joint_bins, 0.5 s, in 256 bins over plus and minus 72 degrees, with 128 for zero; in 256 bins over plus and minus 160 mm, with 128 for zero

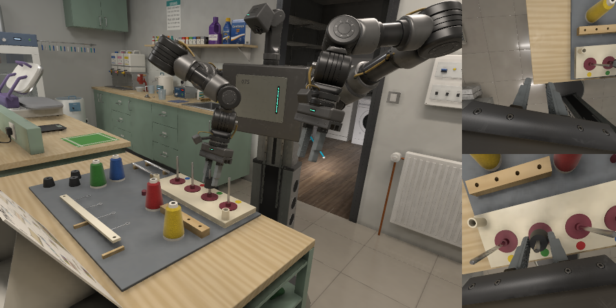R joints 108 -7 -114 120 -70 -8 46, 413 -23 90, 26 -5 -97, -20 -98 0, 34. L joints 136 48 -122 123 -68 18 -46, 472 310 266, 19 -10 -98, -48 -88 0, 30. Torso joints 778. Base. Camera 1160 506 476, -82 -49 -30, -53 85 4

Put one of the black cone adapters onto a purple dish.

124 126 123 126 131 124 127 0 128 128 128 128 128 128 128 69 127 128 128 128
